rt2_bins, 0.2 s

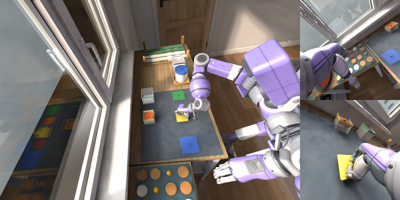R 494 -163 20, 3 -2 -100, 82 -57 3, 3, tips 18 33 106, 18 60 108, 7 44 67, -10 40 59. L 407 271 338, 0 0 -100, -100 0 0, 96, tips 15 12 123, 21 -106 124, 4 -106 125, -13 -107 122. Base. Camera 626 380 915, 8 -63 -77, -99 5 -13

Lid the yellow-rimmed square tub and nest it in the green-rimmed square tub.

0 153 126 143 128 128 128 254 128 128 128 128 128 128 128 128 126 128 129 127 128 128 128 128 128 128 0 128 128 128 128 128 128 128 128 128 128 128 128 128 128 128
